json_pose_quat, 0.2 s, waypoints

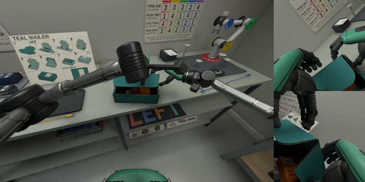R 556 -101 108, 26 64 -72, 52 54 66, 51, tips 16 15 124, 21 81 125, 4 81 125, -13 81 121, -28 82 109. L 488 -28 177, 34 -5 -94, -93 10 -34, 54, tips 15 -12 125, 21 -81 125, 4 -82 125, -12 -82 121, -27 -85 110. Base. Head 0 36. Camera 161 0 415, 70 0 -71, 0 -100 0
{"right": {"position": [0.556, -0.101, 0.108], "rotation": [0.021, 0.302, 0.878, 0.371], "gripper": 0.051, "thumb": [0.016, 0.015, 0.124], "index": [0.021, 0.081, 0.125], "middle": [0.004, 0.081, 0.125], "ring": [-0.013, 0.081, 0.121], "little": [-0.028, 0.082, 0.109]}, "left": {"position": [0.488, -0.028, 0.177], "rotation": [0.113, -0.656, 0.735, -0.133], "gripper": 0.054, "thumb": [0.015, -0.012, 0.125], "index": [0.021, -0.081, 0.125], "middle": [0.004, -0.082, 0.125], "ring": [-0.012, -0.082, 0.121], "little": [-0.027, -0.085, 0.110]}, "base": [0.000, 0.000, 0.000], "head": [0.000, 0.622]}

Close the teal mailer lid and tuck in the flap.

{"right": {"position": [0.557, -0.100, 0.102], "rotation": [0.018, 0.300, 0.881, 0.366], "gripper": 0.046, "thumb": [0.015, 0.017, 0.124], "index": [0.021, 0.077, 0.125], "middle": [0.004, 0.079, 0.125], "ring": [-0.013, 0.075, 0.121], "little": [-0.028, 0.078, 0.109]}, "left": {"position": [0.489, -0.033, 0.175], "rotation": [0.115, -0.659, 0.732, -0.128], "thumb": [0.015, -0.013, 0.124], "little": [-0.027, -0.084, 0.109]}, "base": [0.000, 0.000, 0.001]}
